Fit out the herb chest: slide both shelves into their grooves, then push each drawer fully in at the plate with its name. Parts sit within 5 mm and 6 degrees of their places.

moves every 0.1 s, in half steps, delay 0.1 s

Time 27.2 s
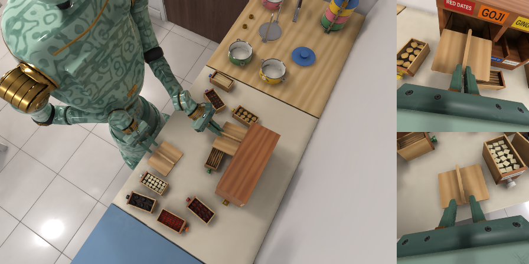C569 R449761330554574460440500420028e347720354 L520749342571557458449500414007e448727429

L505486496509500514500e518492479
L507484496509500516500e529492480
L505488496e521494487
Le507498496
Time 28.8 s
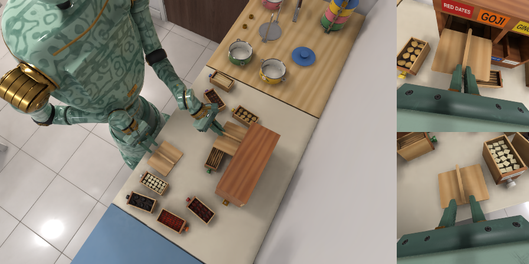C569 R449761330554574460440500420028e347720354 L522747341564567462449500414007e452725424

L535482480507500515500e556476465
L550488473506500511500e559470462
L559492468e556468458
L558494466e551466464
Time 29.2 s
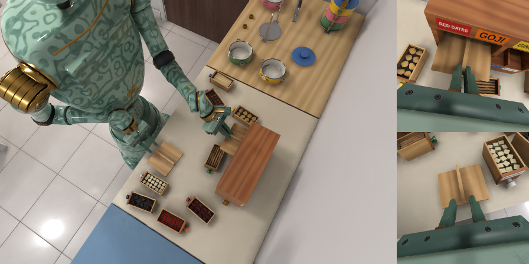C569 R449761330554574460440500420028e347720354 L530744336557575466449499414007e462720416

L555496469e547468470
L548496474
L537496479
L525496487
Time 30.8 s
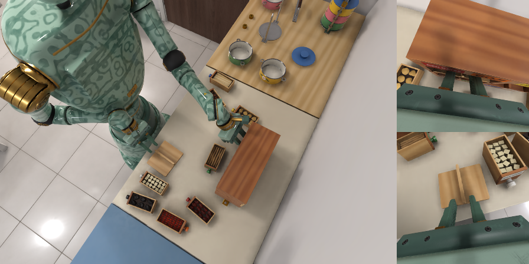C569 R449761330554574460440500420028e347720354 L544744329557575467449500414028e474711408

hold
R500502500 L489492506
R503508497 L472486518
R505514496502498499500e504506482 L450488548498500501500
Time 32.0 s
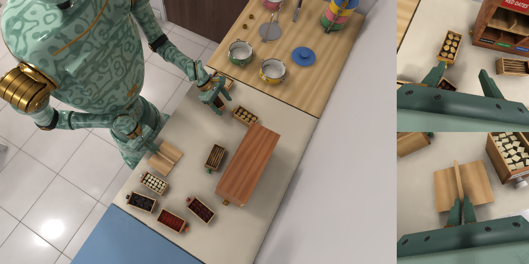C569 R452768328554574461441501419007e349722350 L525748375556575464446499416072e453727446

R504498499 L472528631
R515486495497500499500 L472528631500502500500
R533470491496498495500 L471528630500504500500
R560452484495496491500 L472528625500504500500
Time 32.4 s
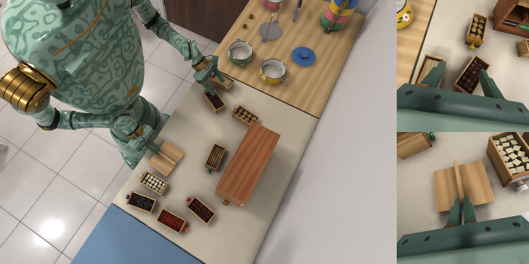C569 R454766327555573460441500419007e351722350 L519753403555574462444499417072e444722475

R585442476492494488500 L475530616
R601448473491494486500e580524476 L481526588502502499500
R606458471491494486500e588520467 L487522557
R610464470491492486500e590514466 L494512527
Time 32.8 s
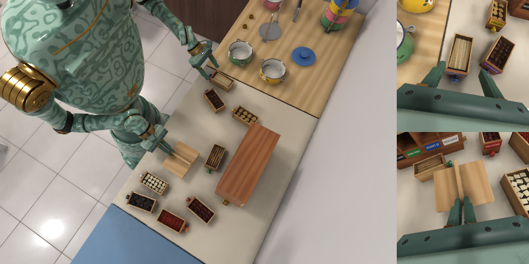C569 R473755322563566459444501417007e364727348 L513759425554574461443499418072e436707497

R610466468491492486500e591506464 L499504509500500500500
R599472469492494488500e581500465
R584478472493496492500e570496471
R553486482496498495500
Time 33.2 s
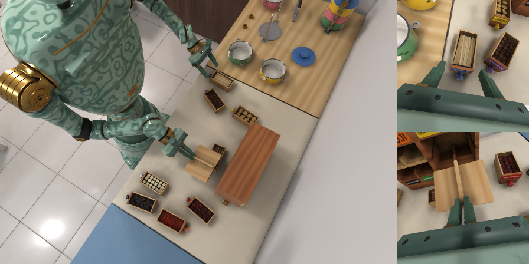C569 R495749315570558458448500414007e383728341 L513760427554574461443499418072e435705500

R527494491499498496500
R507498496
hold
hold
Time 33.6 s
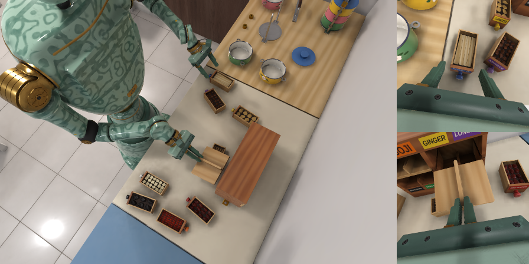C569 R501747313571556458449500414007e390728338 L513760427554574461443499418072e435705500

hold
hold
R505496496
R510494492
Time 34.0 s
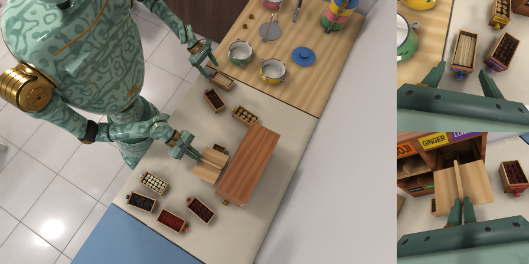C569 R501747313571556458449500414007e389728338 L513760427554574461443499418072e435705500

R514496491
R513500494
R509500495
R505500496
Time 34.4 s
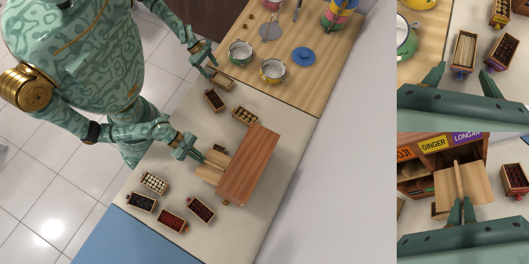C569 R504747312571556458449500414007e392727337 L513760427554574461443499418072e435705500

R502502499
R502502499
R502498499503502503500
R503492497507502508500
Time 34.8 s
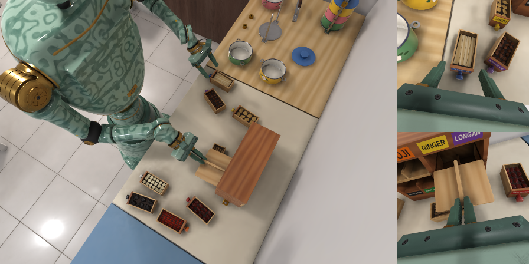C569 R504747311571556458449500414007e393727337 L513760427554574461443499418072e435705500

R505486496509500514500
R506484494509500516500
R505488496
hold
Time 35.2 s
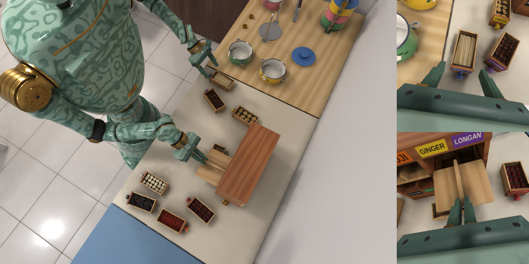C569 R506745310565565461449501414007e398726338 L513760427554574461443499418072e435705500

hold
hold
hold
hold
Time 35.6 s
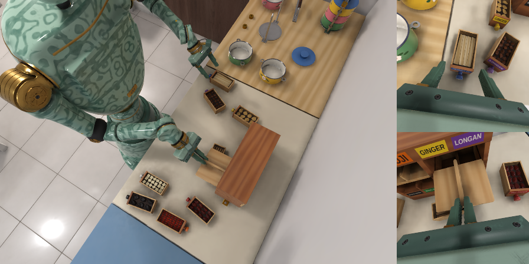C569 R506744310565566462449501414007e399726338 L513760427554574461443499418072e435705500

hold
R498496501
hold
hold
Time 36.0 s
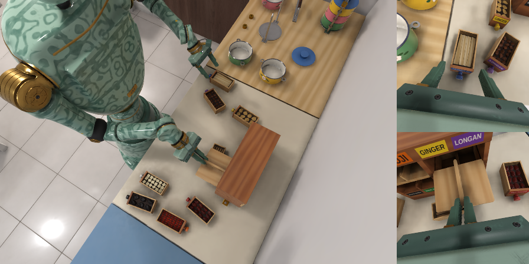C569 R506744311565566462449501414007e399726339 L513760427554574461443499418072e435705500

R509490495504498505500
R521484487508498512500
R537484479509500514500
R548488474506500511500
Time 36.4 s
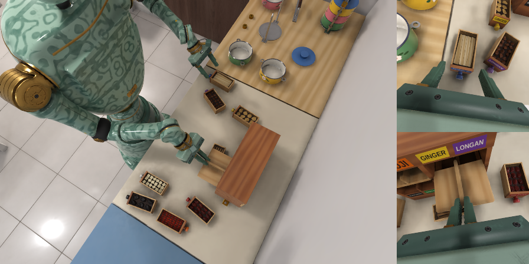C569 R509742309561571465449501414007e404724338 L513760427554574461443499418072e435705500

R555492469
R558496466e555470461
R555498467
R548498472
